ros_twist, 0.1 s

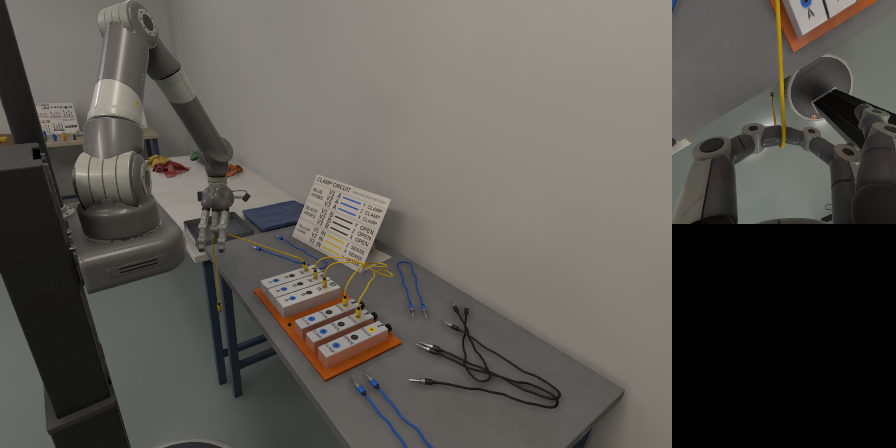R 360 272 1052, -9 -9 -99, -58 -81 12, 0, tips 0 -12 158, 30 100 174, 0 6 160, -30 100 173. Base. Camera -30 -865 1619, 56 72 -41, 80 -60 3

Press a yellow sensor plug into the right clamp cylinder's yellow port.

twist: {linear: {x: 0.011, y: -0.001, z: 0.135}, angular: {x: 0.00, y: 0.00, z: 0.00}}
gripper: {position: 0.000}
thumb: {thumb_x: 0.000, thumb_y: 0.000, thumb_z: 0.000}
index: {index_x: 0.000, index_y: 0.000, index_z: 0.000}
middle: {middle_x: 0.000, middle_y: 0.000, middle_z: 0.000}
ring: {ring_x: 0.000, ring_y: 0.000, ring_z: 0.000}
cmd_vel: {linear: {x: 0.000, y: 0.000}, angular: {z: 0.00}}
